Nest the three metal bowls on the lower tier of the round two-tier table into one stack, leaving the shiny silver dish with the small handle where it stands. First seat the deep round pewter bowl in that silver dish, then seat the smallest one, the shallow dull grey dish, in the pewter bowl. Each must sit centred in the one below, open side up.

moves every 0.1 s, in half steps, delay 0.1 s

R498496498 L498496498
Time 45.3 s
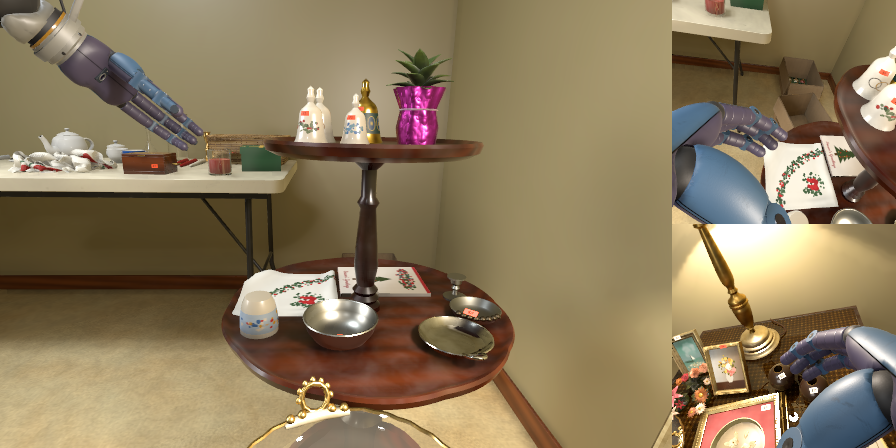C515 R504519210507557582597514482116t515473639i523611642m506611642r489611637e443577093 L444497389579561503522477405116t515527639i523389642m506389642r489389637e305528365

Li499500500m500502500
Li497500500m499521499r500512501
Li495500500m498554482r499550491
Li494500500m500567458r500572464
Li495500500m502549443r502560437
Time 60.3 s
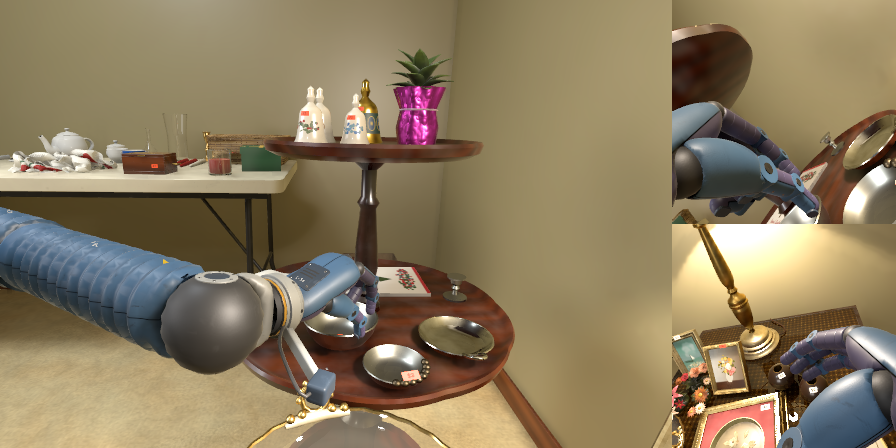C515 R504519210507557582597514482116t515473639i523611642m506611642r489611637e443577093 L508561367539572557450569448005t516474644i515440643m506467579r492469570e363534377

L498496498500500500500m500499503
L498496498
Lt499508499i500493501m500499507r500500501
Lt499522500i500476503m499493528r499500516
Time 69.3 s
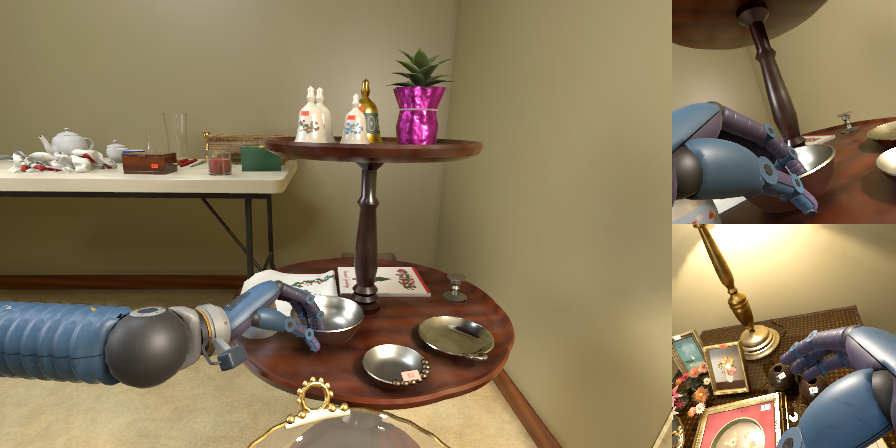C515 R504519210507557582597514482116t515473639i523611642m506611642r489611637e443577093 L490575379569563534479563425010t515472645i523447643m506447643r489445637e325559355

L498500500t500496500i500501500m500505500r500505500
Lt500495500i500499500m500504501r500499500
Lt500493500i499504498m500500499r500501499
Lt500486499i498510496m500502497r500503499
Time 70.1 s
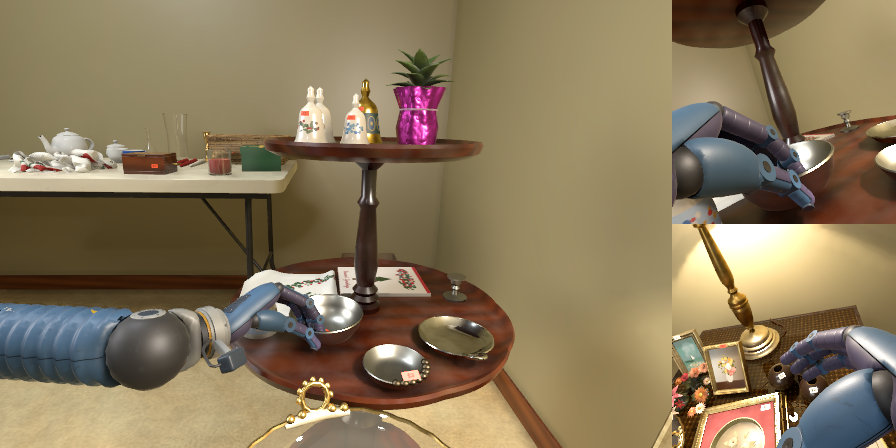C515 R504519210507557582597515482116t515473639i523611642m506611642r489611637e443577093 L490576379569563534479563425001t515467644i523450642m506452641r489448637e325559354

L502460498i498511495r501502499e508486515
L506454497t501480498i498512494m499504498e512486516
L506462497e514488514
L504478498
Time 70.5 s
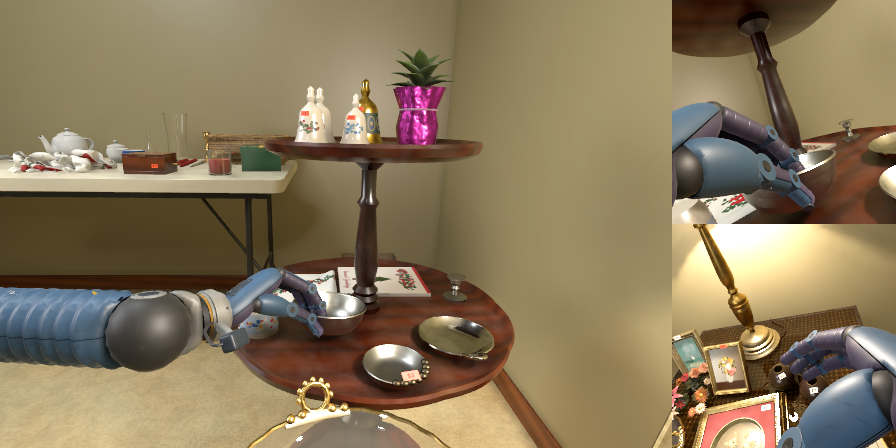C515 R504519210507557582597514482116t515473639i523611642m506611642r489611637e443577094 L492569379569563534479563425001t515467644i523450642m506453641r490449637e327556357

L500490498502500498500
hold
hold
L526490499502508500500
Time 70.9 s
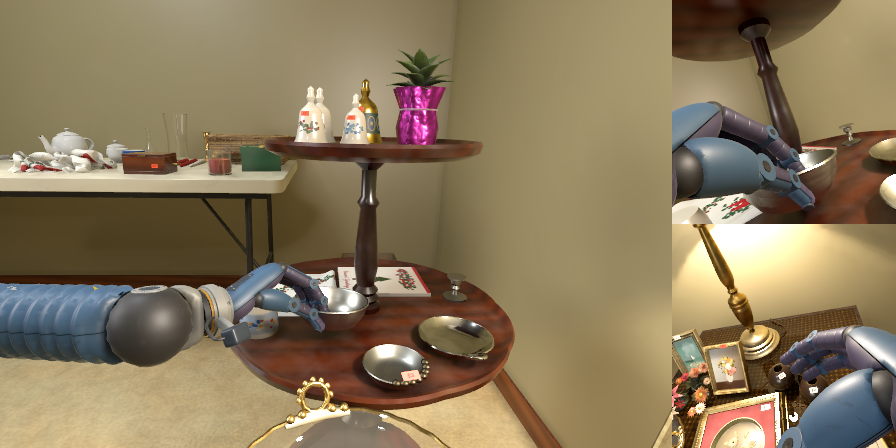C515 R504519210507557582597515482116t515473639i523611642m506611642r489611637e443577093 L492568379570563534480563425001t515467644i523450642m506453641r490448637e327556358

L556484501502518498500e541478529
L584480502504526497500e559468541
L598482502504532497500e571466543
L607488501504536497500e578470538
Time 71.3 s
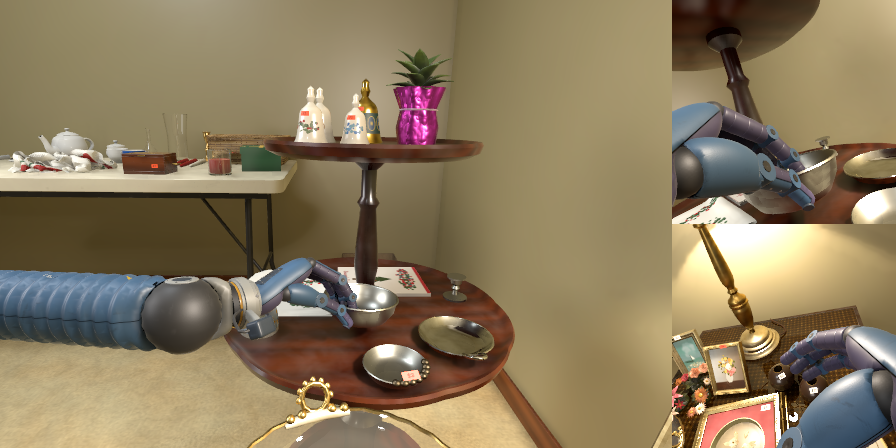C515 R504519210507557582597514482116t515473639i523611642m506611642r489611637e443577093 L505566379574562526470565430001t515467644i523450642m506453641r490448637e334552363

L609492501502536496500e581476530
L607498501502536496500e586486520
L601504500502534496500
L576518501502526498500i497513494m500503499
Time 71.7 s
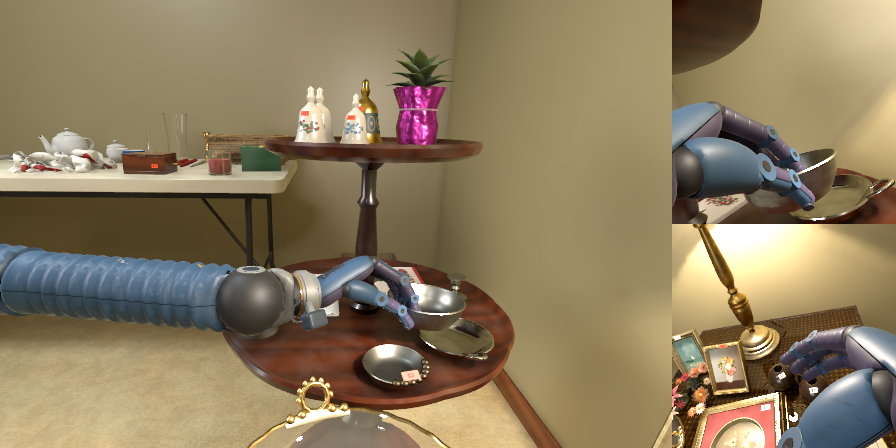C515 R504519210507557582597514482116t515473639i523611642m506611642r489611637e443577093 L528566379580560508455567441001t515467644i523450642m506453641r490448637e351546370

L548528500502516498500
L520530498
L504524497
L498510500
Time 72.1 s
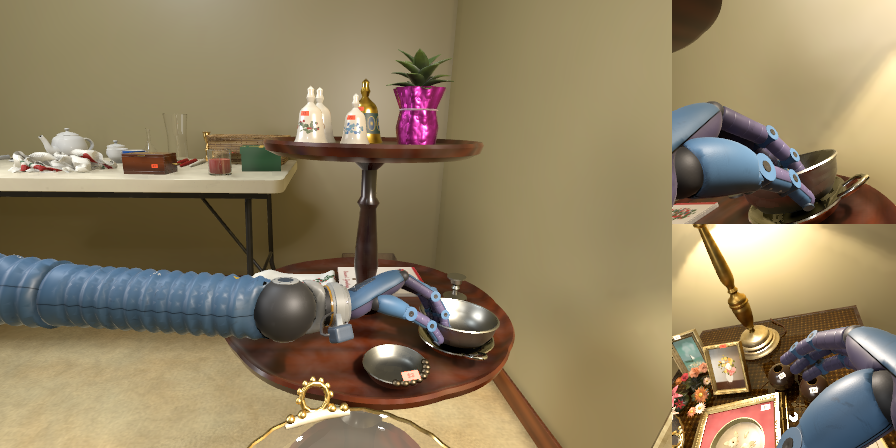C515 R504519210507557582597515482116t515473639i523611642m506611642r489611637e443577093 L537573379580560500450568446001t515467644i523450642m506453642r490448637e360551368

hold
L498496500
hold
L498494498
hold
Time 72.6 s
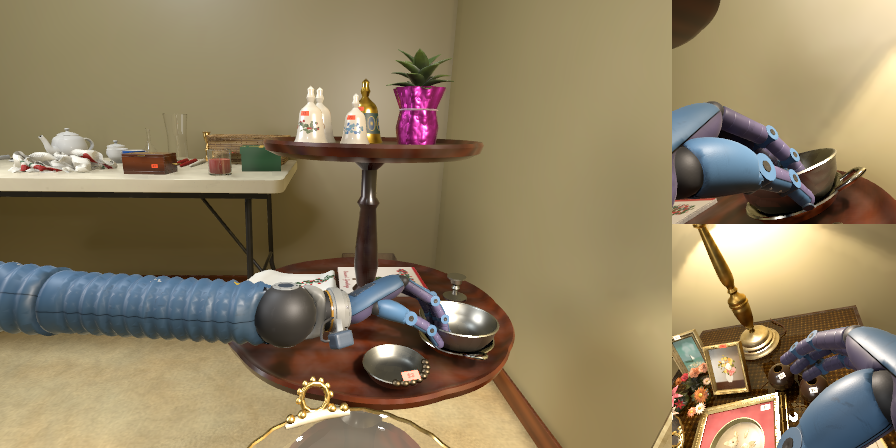C515 R504519210507557582597515482116t515473639i523611642m506611642r489611637e443577093 L537574378580559500450568446001t515467644i523450642m506453642r490448637e360553367

Lt500485499i498510496m500502499r500501500
Lt500495500i499503499m500501500
Lt500501500i500499500m500499500r500499500
hold
Lt500501500m500499500
Li500499500m500499500r500499500
Lt500503501i500497500m500497500r500497500
Lt499507500i500492499m500491500r500493500
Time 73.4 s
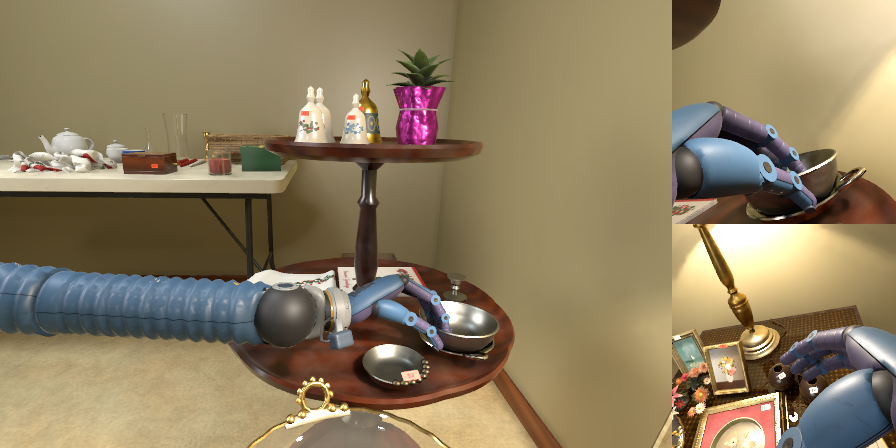C515 R504519210507557582597514482116t515473639i523611642m506611642r489611637e443577093 L537574378581559500450568446006t516470644i523447643m506451642r490447637e360553367

Lt499510500i500492499m500490500r500492500
Lt499509499r500495500
Lt499507499i500499500
Lt500501500
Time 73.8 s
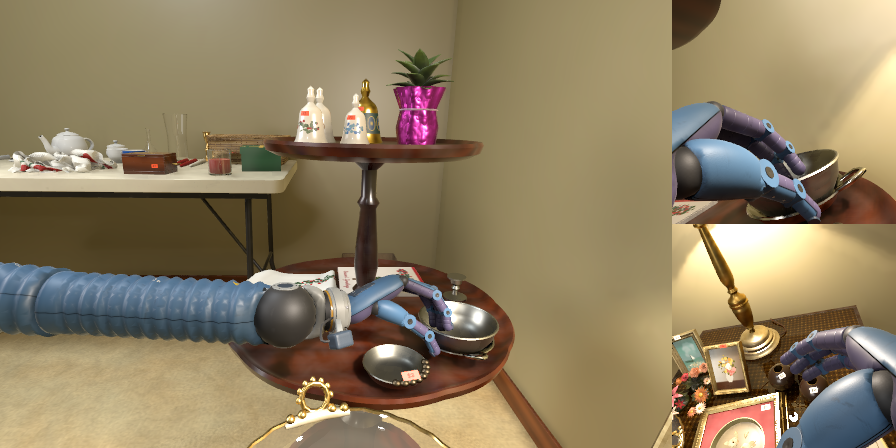C515 R504519210507557582597515482116t515473639i523611642m506611642r489611637e443577093 L537574378581559500450568446025t515480644i523439642m506440642r490439637e360553366

Lt500498500
L500492500t500497500
L500490500
L498490500
L496486498t500499500
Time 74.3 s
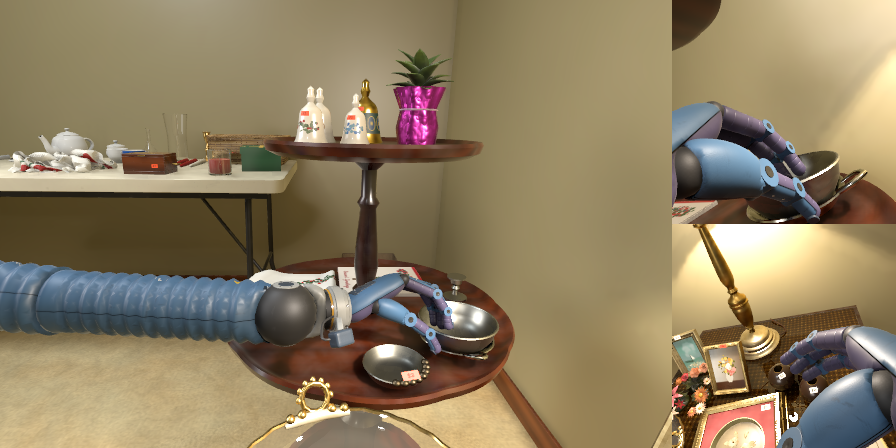C515 R504519210507557582597514482116t515473639i523611642m506611642r489611637e443577093 L538573379581559500450568446023t515478644i523440642m506440642r490439637e361553367

L493474493e498480514
L489462489
L486452486
L484446484
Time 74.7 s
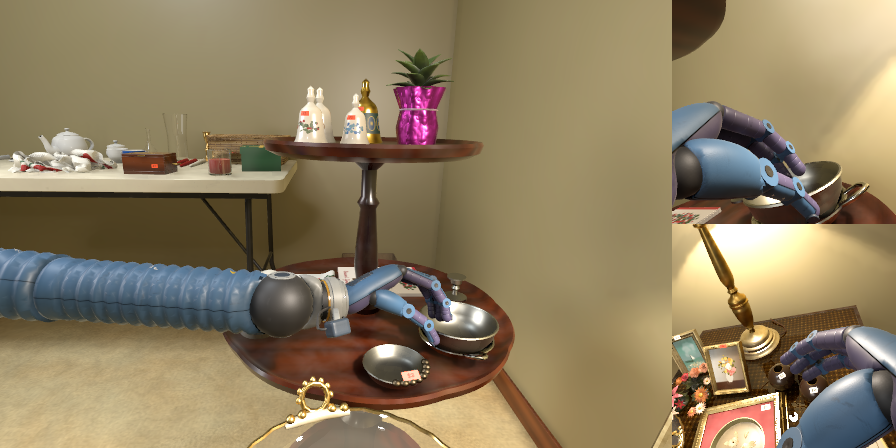C515 R504519210507557582597514482116t515473639i523611642m506611642r489611637e443577093 L536568377581559500450568446022t515477644i523440642m506440642r490439637e359549369

L482442484
L483442488e491452525
L489462491
L495482495
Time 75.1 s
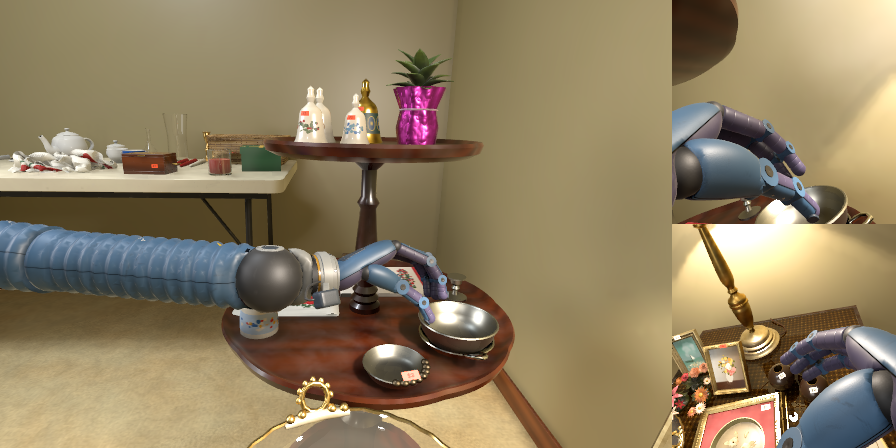C515 R504519210507557582597514482116t515473639i523611642m506611642r489611637e443577093 L533557375581559501450568446022t515477644i523440642m506440642r490439637e357540374

hold
hold
hold
hold
hold
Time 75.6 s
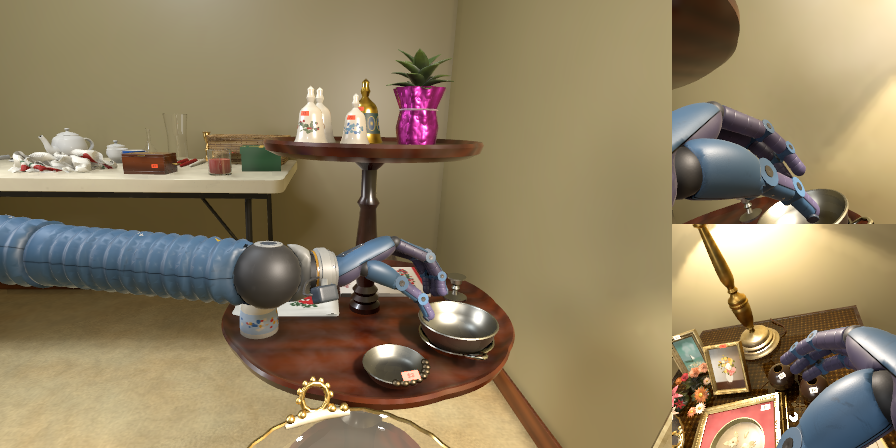C515 R504519210507557582597514482116t515473639i523611642m506611642r489611637e443576093 L533557374581559500450568446022t515477644i523440642m506440642r490439637e356538375

L498494500
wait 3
Lt500501500i500497501
Lt500512501i499485503m500508495r500506497
Lt500529500i498467503m499520473r500523480
Lt501536498i495458500m500526454r501528460
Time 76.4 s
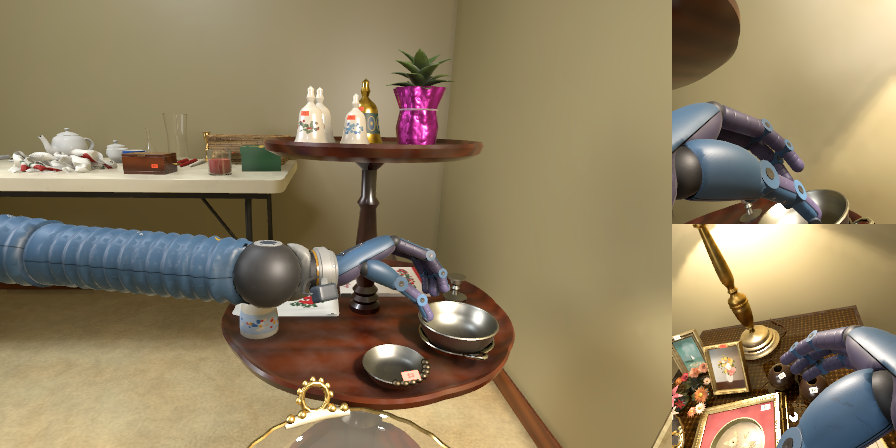C515 R504519210507557582597515482116t515473639i523611642m506611642r489611637e443576093 L533557374581559500450568446031t515484645i523430644m506446638r490443635e356538375

Lt501531496i494466497m500515451r502522445
Lt500524494i494482497m501504472r502508461
Lt500514495m501499486r500500477
Lm501499495r500498491
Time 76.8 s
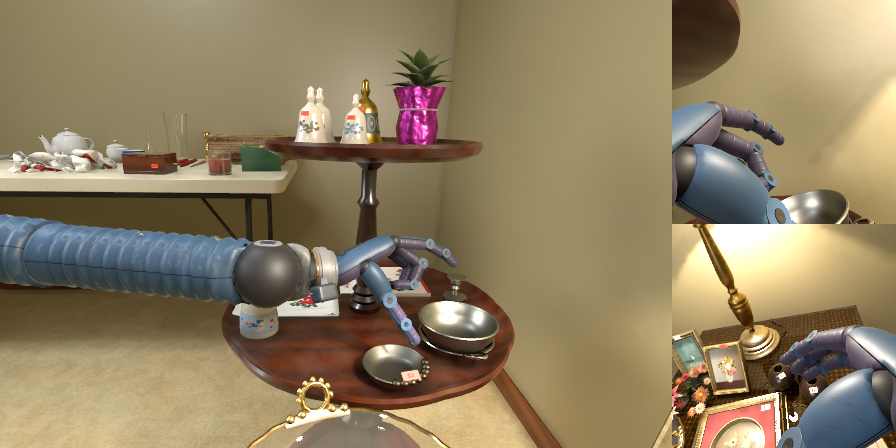C515 R504519210507557582597514482116t515473639i523611642m506611642r489611637e443576093 L533557374581559500450568446080t515523640i516390643m506466585r492470577e356538375

Lt500502499m501500496
hold
hold
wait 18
L479500489496504500500t500492503i500503500
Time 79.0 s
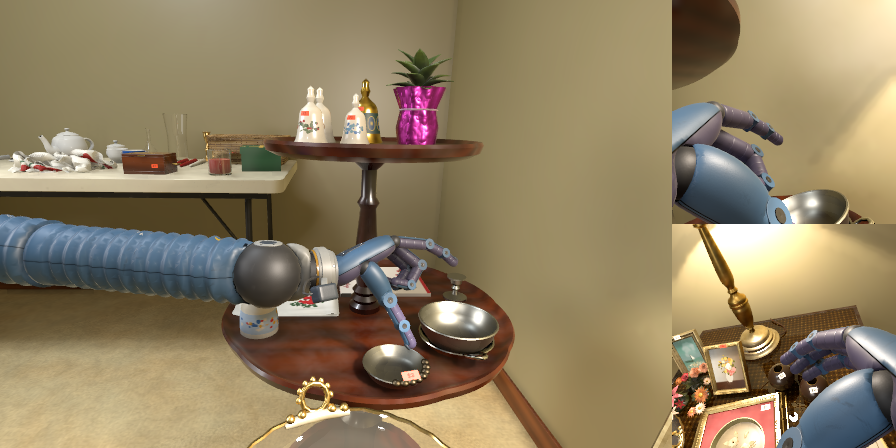C515 R504519210507557582597514482116t515473639i523611642m506611642r489611637e443576093 L533557374581559500450568446085t515527638i515389643m507466580r492468571e356538375

L460504481492506499500t500489503i500506500
L448508478490508501500t500487502i500509500
L449510476490508501500t500491503i500510499
L451512476490508501500t500488501i500510500e455506491
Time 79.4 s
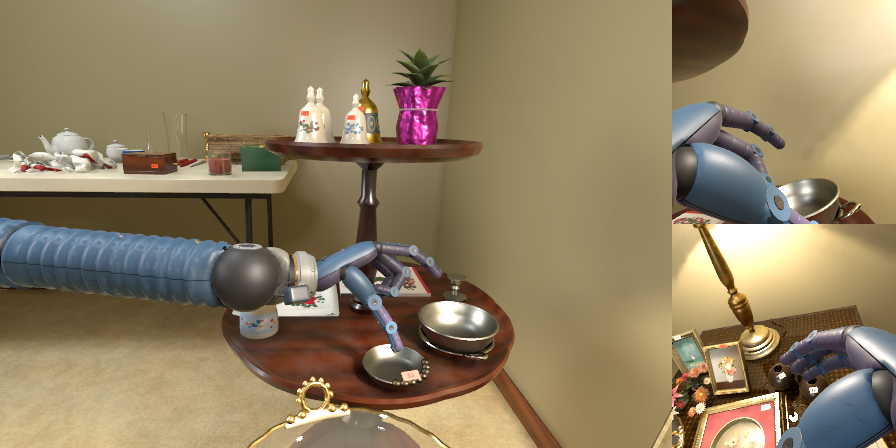C515 R504519210507557582597514482116t515473639i523611642m506611642r489611637e443576093 L525559371580559493448565445069t515515641i515397643m507466580r492468571e349538375

L452514478490506499500t500488501i500510500e457510489
L456514479492506499500t500490498i500510500e459512487
L458516481492506499500t500503498i500511500e462516483
L458516481492506499500t500502499i500511500
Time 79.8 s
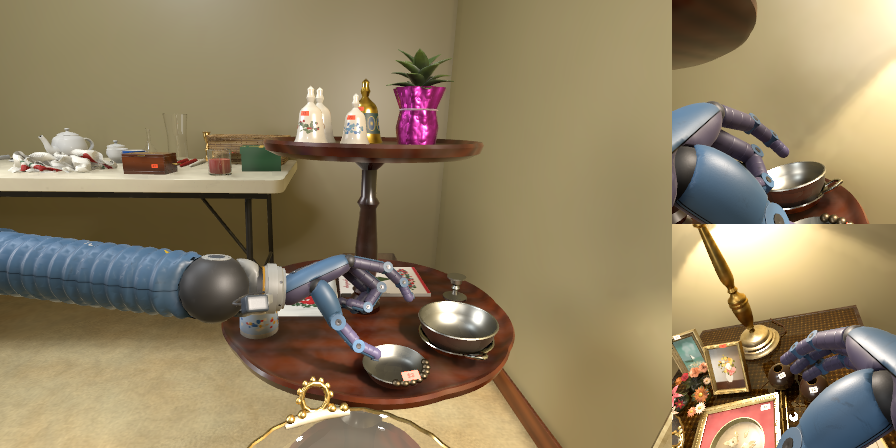C515 R504519210507557582597515482116t515473639i523611642m506611642r489611637e443577093 L516563366580558486445561443048t516501643i515411642m507466580r492468571e340539372

L458518481492506501500t500500497i500511500
L462518481494506501500t500492499i500510500
L468516484494506499500t500492501i500510500
L479508489496504500500t500490502i500511500
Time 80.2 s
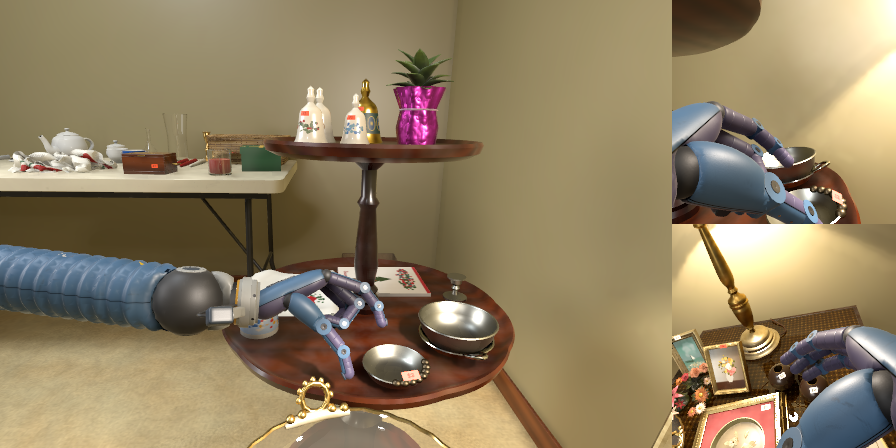C515 R504519210507557582597514482116t515473639i523611642m506611642r489611637e443577093 L508567362579558480443558442042t515502642i515425642m507466580r492468571e331541369

Lt500489502i500511500
Lt499488501i500511500
Lt499489501i500505500
Lt499489500i500504500
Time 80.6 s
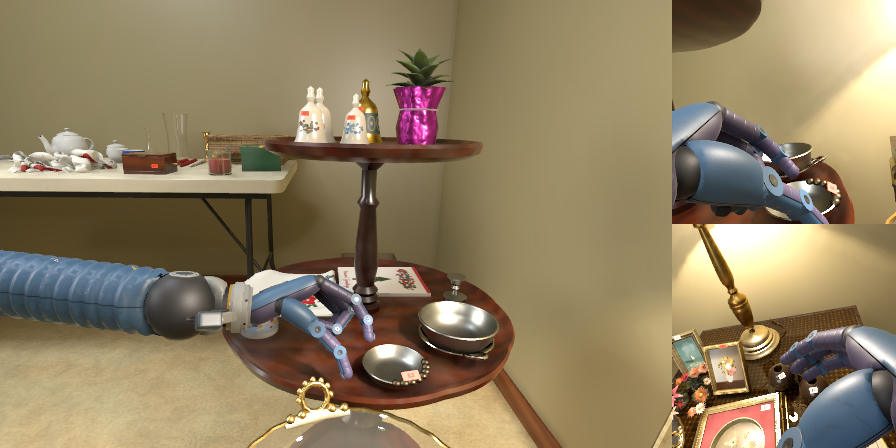C515 R504519210507557582597515482116t515473639i523611642m506611642r489611637e443577093 L506568361579557478442557442024t516491644i515439642m507464580r492468571e329543367

Lt499489500
Lt499489500
Lt498497500i500505498m500502499r500500499
Lt498498500m500501497r500500496
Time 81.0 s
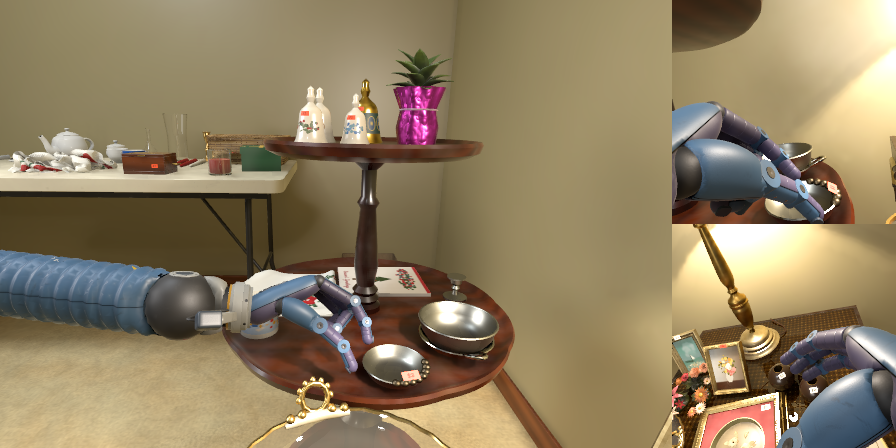C515 R504519210507557582597514482116t515473639i523611642m506611642r489611637e443577093 L506568361579557478442557442013t517480645i515441642m507464580r492468571e329543368

L500500496t498497500i499499500m500502501r499500500
L511512489t499495500i500497501r500500501
L522526487
L523530493t498498500i500502500
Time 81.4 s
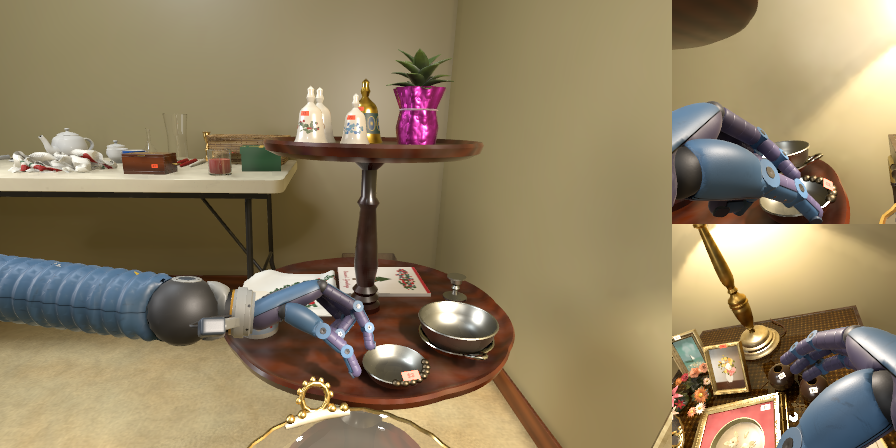C515 R504519210507557582597514482116t515473639i523611642m506611642r489611637e443577093 L508570360579557478442557442012t516480645i515442642m506464580r491468570e330544367

L520528500t499497500i500504499m500501498r500500498
L513522506t498500500i499499500m500501500r500500499
L509516507t499497500i500500501m500501501r500500501
L503510504t499496500i500503501
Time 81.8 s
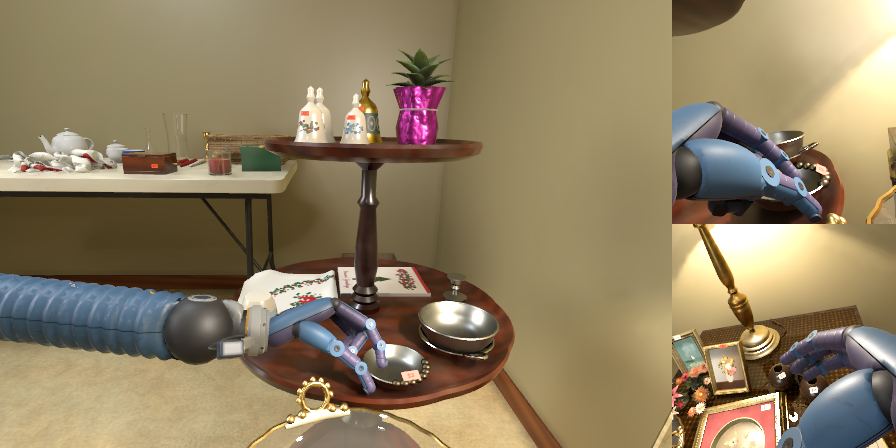C515 R504519210507557582597514482116t515473639i523611642m506611642r489611637e443577093 L512577360579557478442557442009t517478645i515443642m506464579r492468569e334551364

L500506500t498497499
L498504500t498497499i500506499
L500504500t497496499i499506499
L500504500t497495500
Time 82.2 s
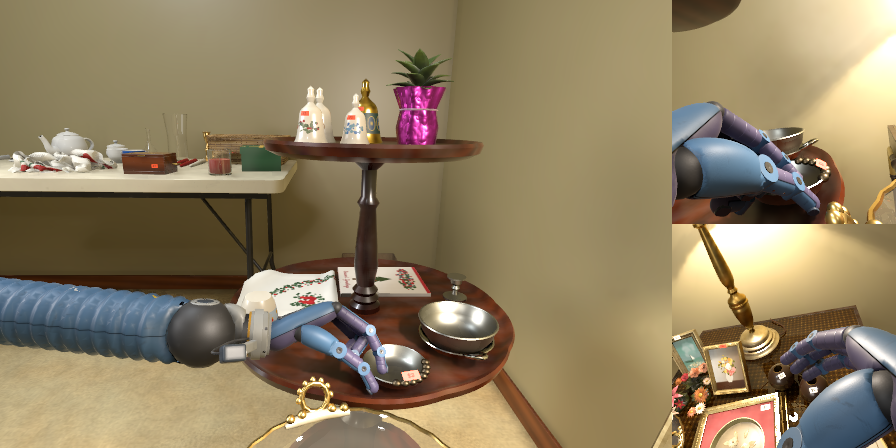C515 R504519210507557582597514482116t515473639i523611642m506611642r489611637e443577093 L512578360579557478442557442001t518472644i515447642m506465580r492468570e335552363

Lt497495499i500505500
Lt497499500i500501500
Lt497493500i501507497m500501499r500500499
Lt498487499i503514493m500500496r500500496
Lt498483498i503517491
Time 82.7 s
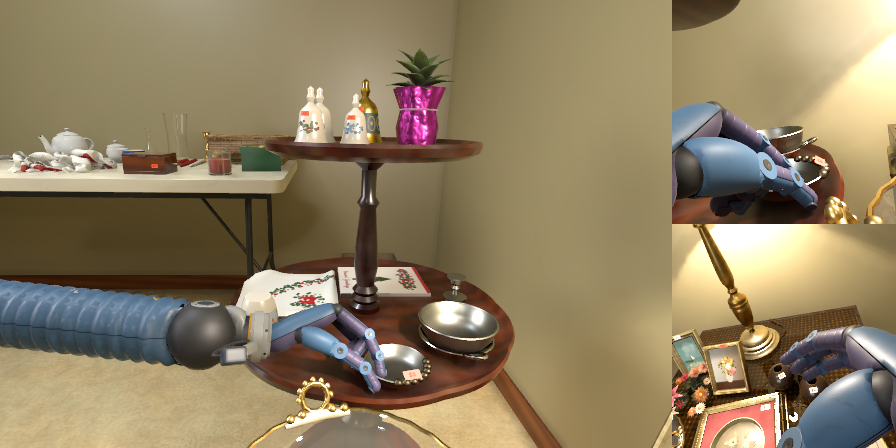C515 R504519210507557582597515482116t515473639i523611642m506611642r489611637e443577093 L512579360579557478442557442000t518468644i515450642m506465580r492468570e335552363

Li503516492m500500496r500500496
L498484500t498483498i502517492m500500496r500499496
L498466500t499484498e504472521
L500450500t500488499i502513494m500500496r500499497e507460529
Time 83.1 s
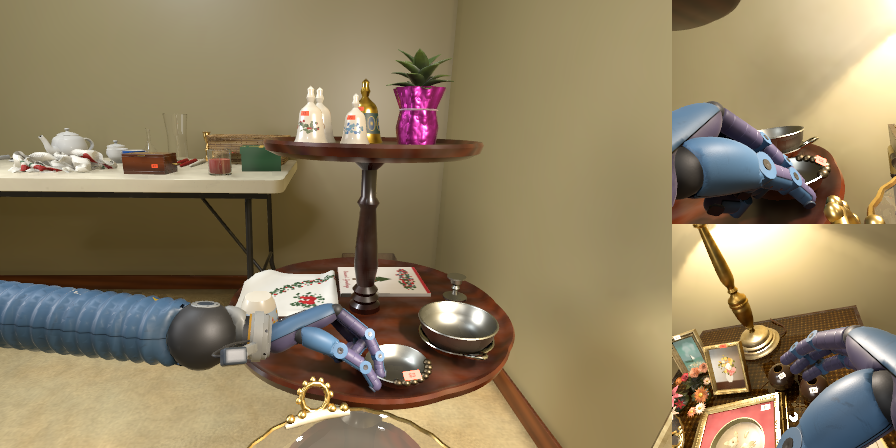C515 R504519210507557582597515482116t515473639i523611642m506611642r489611637e443577093 L512578361579557478442557442000t517466644i516451642m506464577r492468565e335552363

L500446498t500495500i502508497r500499497e506456531
L504444500t500496500m500500496r500499497e511456529
L509442507m500500496r500499497e515456530
L507456505t498494500e513468522
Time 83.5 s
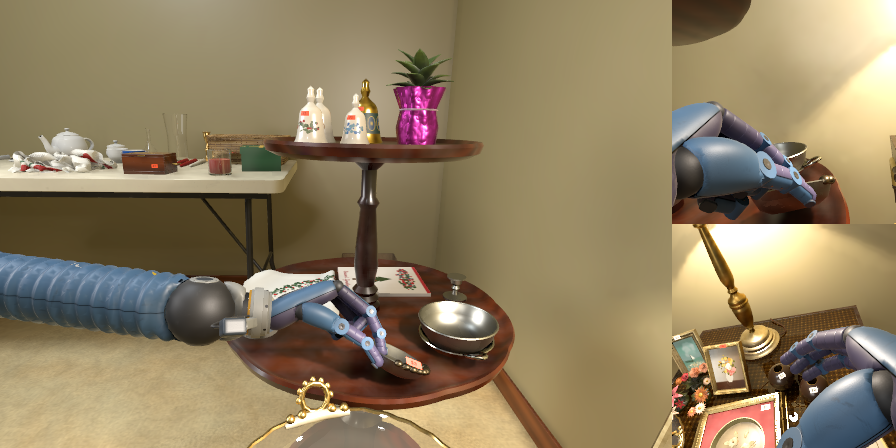C515 R504519210507557582597515482116t515473639i523611642m506611642r489611637e443577093 L512569361579557478442557442000t518466644i516452642m506463575r491467561e335543369

L502480500m500500496r499498498e507488509
Lt498491499i501510495e504500500
L498494500t499489499i502512495m501500496
Lt499487499i502513494
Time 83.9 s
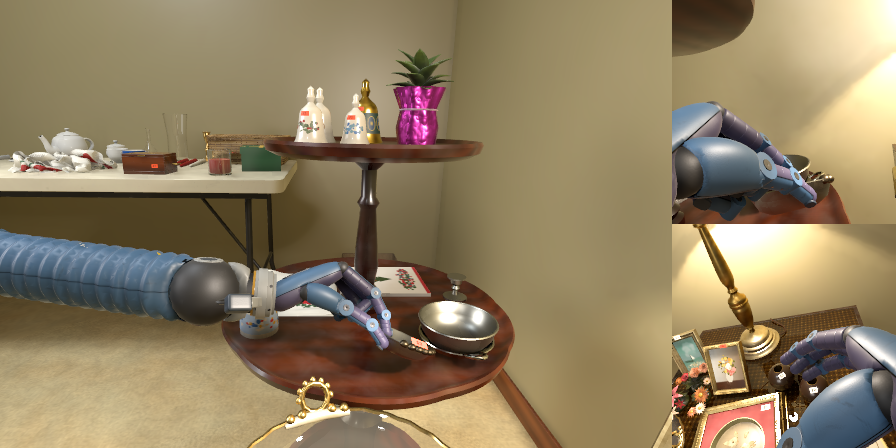C515 R504519210507557582597514482116t515473639i523611642m506611642r489611637e443577093 L514564362579558478442557442000t518466644i515452642m506463572r491465558e337538372

Lt499486499i503515493m500500496
Lt498485498i502516492
L506478503500498498500
L515458510500498496500t499485498m500500497
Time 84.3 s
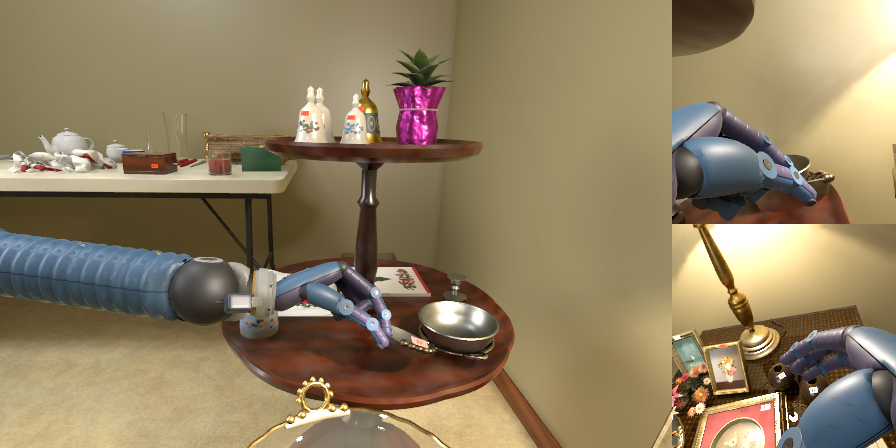C515 R504519210507557582597515482116t515473639i523611642m506611642r489611637e443577093 L514564362579558478442557442000t518465644i516452642m506463569r491464558e337538372

L535454524503496494500
L556466539505492491500e555522499
L571482547505488489500
L576496552506488487500
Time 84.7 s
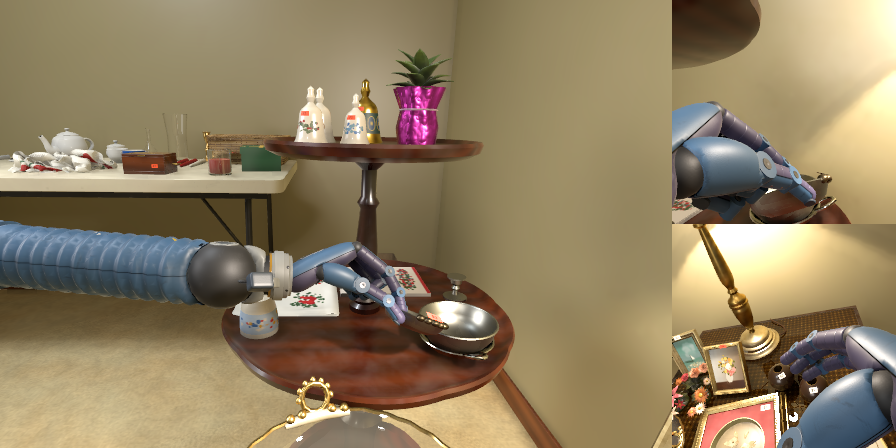C515 R504519210507557582597514482116t515473639i523611642m506611642r489611637e443577093 L521557367582555481446560441000t518465644i515452642m506463568r491464558e343539373

L574506551506488487500
L569516547504490486500
L550528532503492490500
L527544513
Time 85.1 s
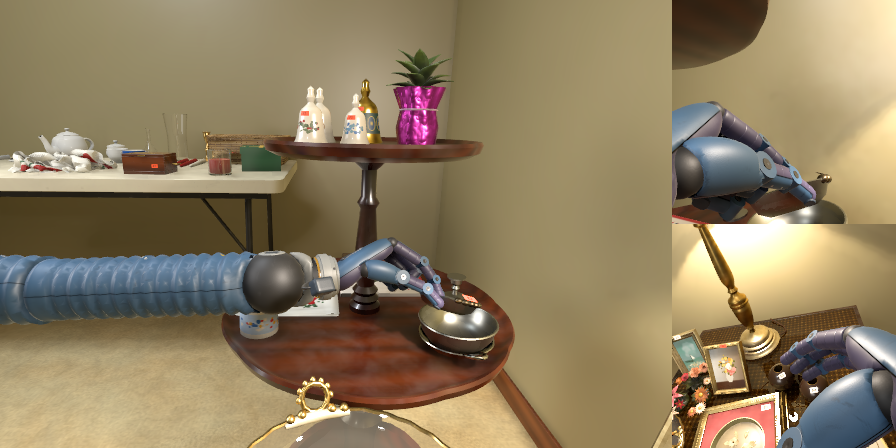C515 R504519210507557582597514482116t515473639i523611642m506611642r489611637e443577094 L537558379587548490457566439000t518465644i515452642m506463568r491464558e358555365

L508548503e518554454
L500546500e511546459
L498536500e508538465
L498526500e508530471
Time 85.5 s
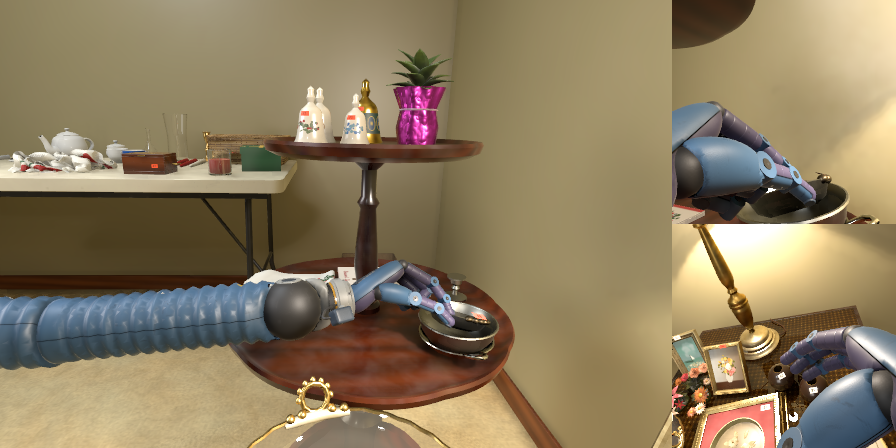C515 R504519210507557582597514481116t515473639i523611642m506611642r489611637e443577093 L541568381588546491459568439000t518465644i515452642m506463568r491464558e363566356

L498512498e506520481
Le505510491
hold
hold
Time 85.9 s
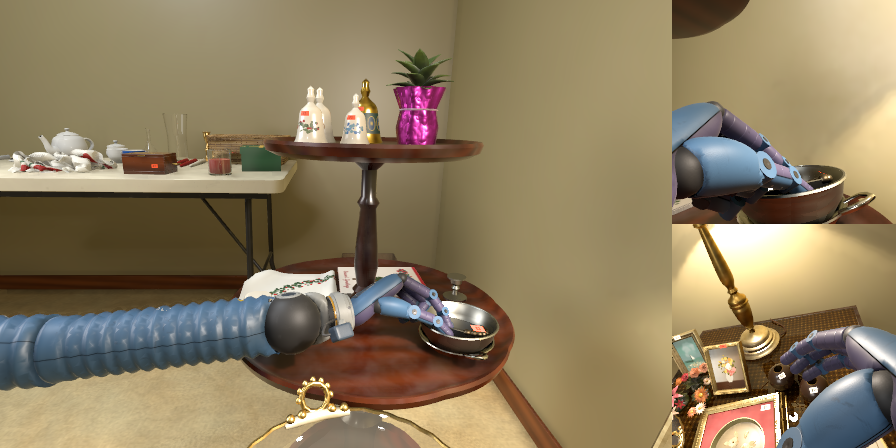C515 R504519210507557582597515482116t515473639i523611642m506611642r489611637e443577093 L540572381588546492459568439000t518465644i515452642m506463568r491464558e363569353

L500494500t499491499i502511495
L500490498t500498500i501503499m500500499
L500488498t500501500i500499500m500500499
L498486498m500500499
L498486498i500499499m500500499
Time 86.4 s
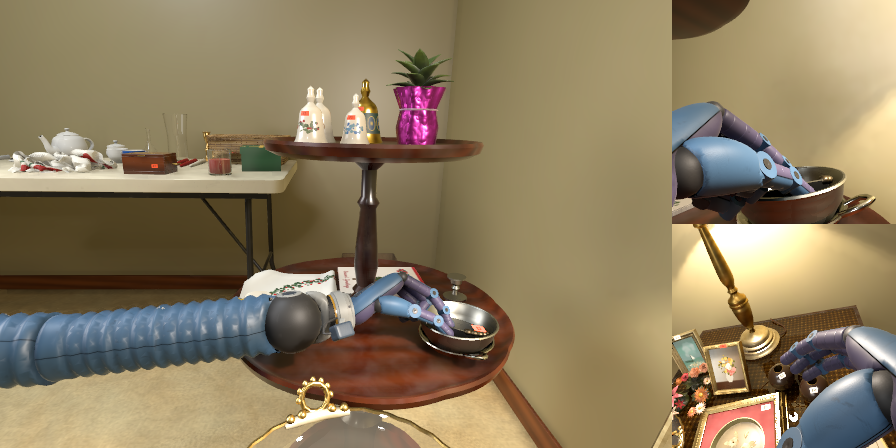C515 R504519210507557582597515482116t515473639i523611642m506611642r489611637e443577094 L541571381588546492459568439000t519466644i515451642m506463568r491464558e364569353

L500486498t500501500m500500499
L498486496t500504501i500497500m500500499
L497482496t498507501i500494500m500500502r500502504
L495478493t497506500i500495500m500504505r500502506
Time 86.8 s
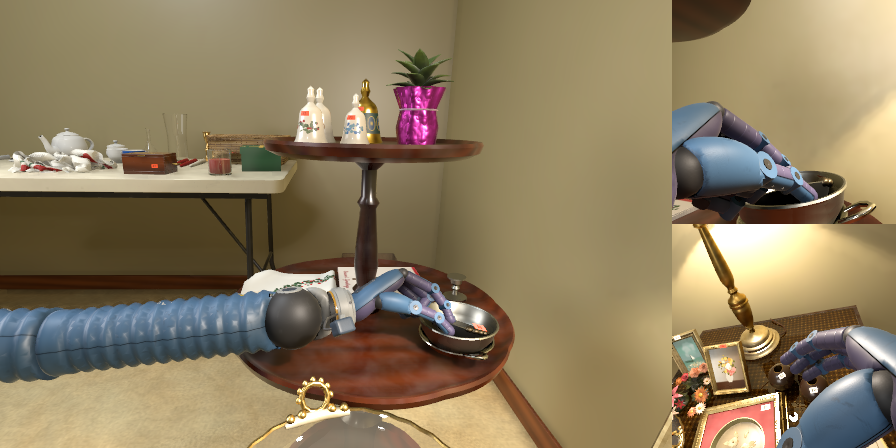C515 R504519210507557582597515482116t515473639i523611642m506611642r489611637e443577093 L541570380588546492459568439000t519468644i515449642m506463568r491464558e363567355

L493474491t496506499i500498500m500503506r501502507
L491470489t496505499m500502506r501501507
L487464488t496506499i500498500m501501505r501502506
L473452487t498507500i500494500m501502505e477468527
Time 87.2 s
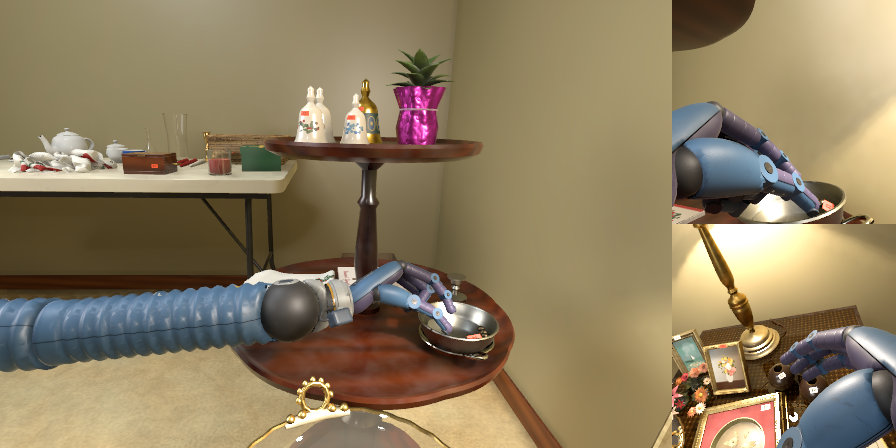C515 R504519210507557582597515482116t515473639i523611642m506611642r489611637e443577093 L540566379588546492459568439004t516474644i515444642m506467572r491467566e362565357

L455448489t498509500i500491500m501500503r500501502e458460531
L430456496t499511500i500490500m500500503e435464522
L411468503t499512499i500489500m500500504e418474510
L402474508i500492500e409480501
